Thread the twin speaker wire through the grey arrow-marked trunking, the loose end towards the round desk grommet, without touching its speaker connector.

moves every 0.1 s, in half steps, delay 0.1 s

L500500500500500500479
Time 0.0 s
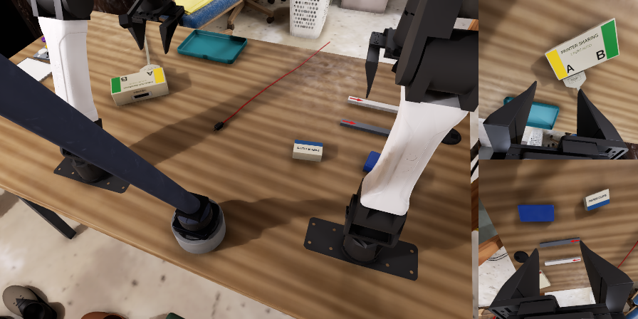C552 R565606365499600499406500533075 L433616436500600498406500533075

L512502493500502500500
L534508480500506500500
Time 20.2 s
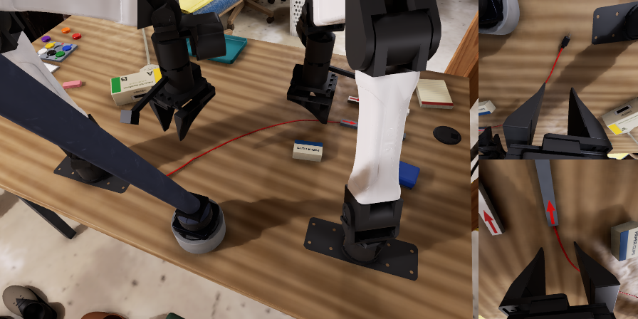C552 R539638392500600500473500404055 L457619360500600499419501559045

R452498502498466501500
R459500500498466501500
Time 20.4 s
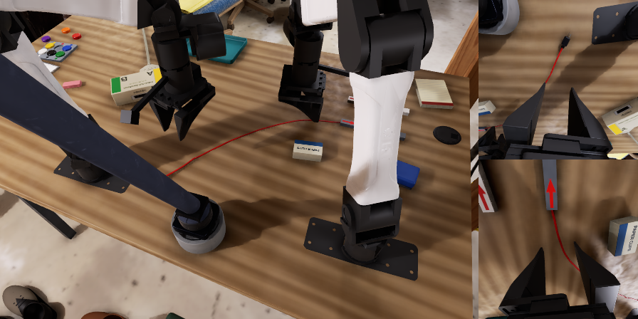C552 R536638393500600500482500402055 L457619360500600498419501559045

R461500500498464499500
R463502499500462500500
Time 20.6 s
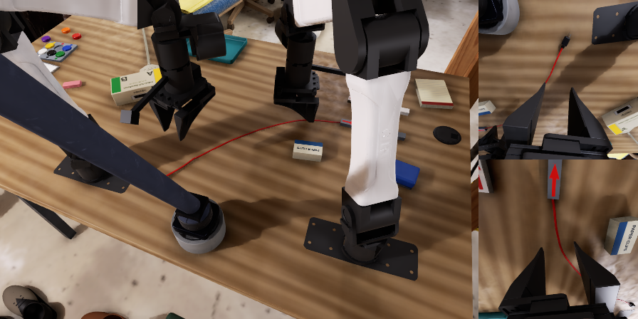C552 R531638393500600499496499400055 L457619360500600499419501559045

R464502497500464500500
R469502494498466499500
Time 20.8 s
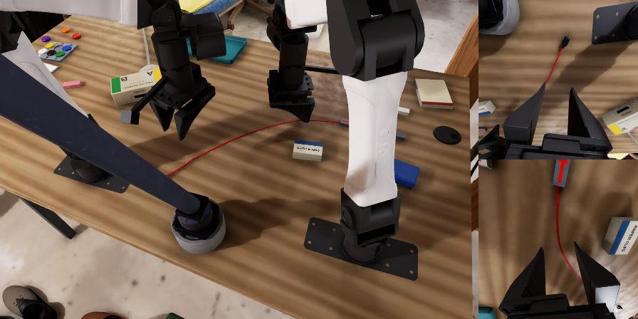C552 R527638393500600499509499400055 L457619360500600499419501559045

R474498495498472499500
R482498497500478500500
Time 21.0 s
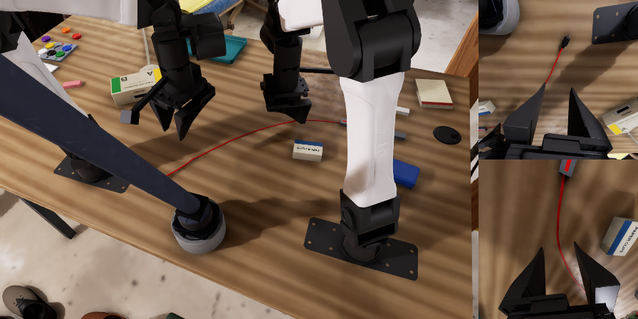C552 R525638392500600498519498402055 L457619360500600499419501559045

R488498497
R495498497500494500500
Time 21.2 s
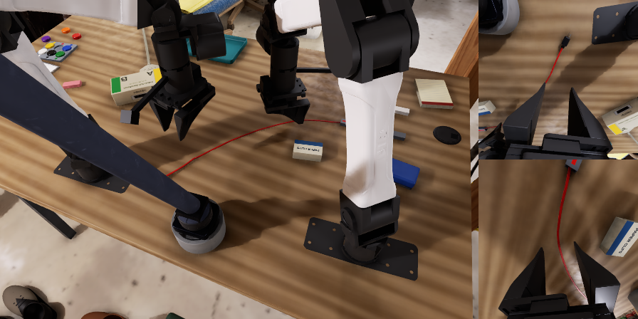C552 R523638392500600499523499403055 L457619360500600498419501559045

hold
hold
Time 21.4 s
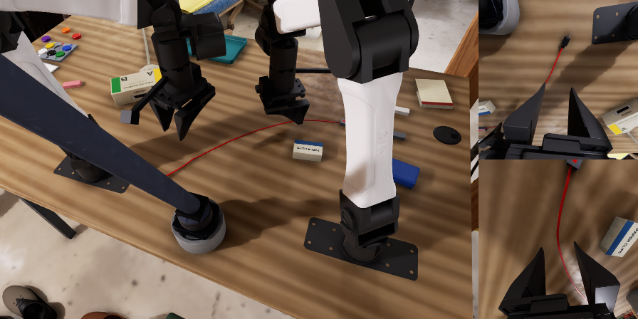C552 R523638392500600498524498403055 L457619360500600498419501559045

R501506498502510501467
R501516498502518501500
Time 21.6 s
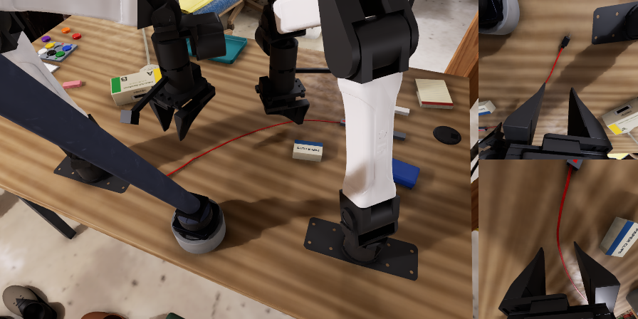C552 R524639392500600499521499402042 L457619360500600498419501559045

R497524495500516500500
R497530495498510499500
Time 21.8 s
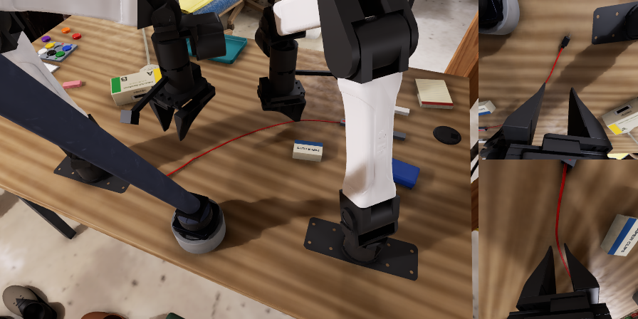C552 R523640392500600500515500401022 L457619360500600498419501559045

R503526497498506499500
R501516496
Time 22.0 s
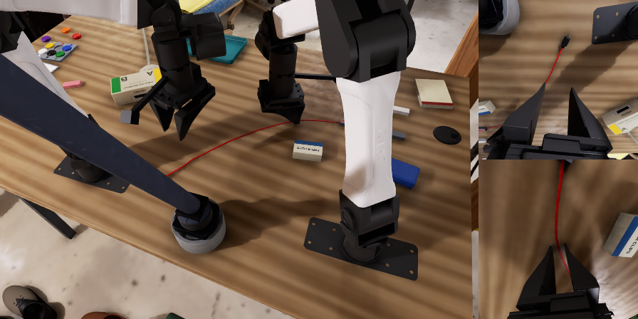C552 R523642392500600500513500401022 L457619360500600499419501559045

hold
hold
R503516497498500499497
